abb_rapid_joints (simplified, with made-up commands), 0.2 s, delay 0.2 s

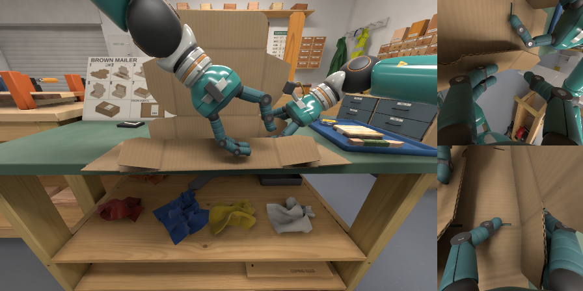R joints 61 53 -35 85 -79 61 -160, 574 -120 872, 17 74 -65, 97 0 25, 40, tips 0 -23 143, 12 36 147, -12 32 147. L joints 131 42 -126 104 11 12 -89, 463 -73 913, 4 -69 -72, 6 -72 70, 45, tips 0 33 146, 12 -28 147, -12 -31 147. Torso joints 439. Base. Head 0 24. Camera 193 0 1012, 91 0 -40, 0 -100 0
T_ROB_R: MoveAbsJ [60.6,52.6,-35.5,85.4,-79.4,61.0,-159.9], v10, fine, tool0;
T_ROB_R: g_MoveTo 39.7;
T_ROB_R: Set_thumb [0.0,-22.7,143.0];
T_ROB_R: Set_index [11.5,35.9,146.6];
T_ROB_R: Set_middle [-11.5,32.2,146.7];
T_ROB_L: MoveAbsJ [130.9,42.0,-126.4,104.3,10.8,12.2,-89.1], v10, fine, tool0;
T_ROB_L: g_MoveTo 45.1;
T_ROB_L: Set_thumb [0.0,32.5,145.7];
T_ROB_L: Set_index [11.5,-28.1,147.1];
T_ROB_L: Set_middle [-11.5,-31.2,146.6];
Set_torso [438.8];
Set_base [0.0,0.0,0.0];
Set_head [0.0,24.0];

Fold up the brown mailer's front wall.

T_ROB_R: MoveAbsJ [60.2,52.2,-36.0,85.2,-80.3,60.6,-160.2], v60, fine, tool0;
T_ROB_R: g_MoveTo 38.7;
T_ROB_R: Set_thumb [0.0,-27.0,144.5];
T_ROB_R: Set_index [11.5,30.0,146.6];
T_ROB_R: Set_middle [-11.5,26.1,145.6];
T_ROB_L: MoveAbsJ [115.2,56.1,-109.9,118.1,7.4,1.8,-97.7], v400, fine, tool0;
T_ROB_L: g_MoveTo 64.0;
T_ROB_L: Set_index [11.5,-64.1,145.7];
T_ROB_L: Set_middle [-11.5,-31.1,146.9];
Set_torso [437.7];
Set_base [0.1,-0.1,0.0];
Set_head [0.0,23.9];
